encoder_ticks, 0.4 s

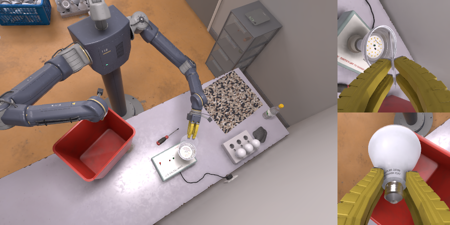R joints 134 57 -114 118 -90 128 -109, 366 -318 495, -37 4 -93, 79 53 -30, 30. L joints 57 24 -44 87 -138 71 63, 775 47 292, 52 -63 -58, 37 -44 82, 1. Camera 823 -402 1473, -20 35 -91, 68 72 13
3573,2701,751,3391,1028,3506,812,30,2691,2317,1542,3040,475,2853,2768,1

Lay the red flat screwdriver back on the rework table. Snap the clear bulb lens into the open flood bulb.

3610,2723,696,3362,835,3474,710,21,2686,2313,1541,3035,472,2845,2767,0
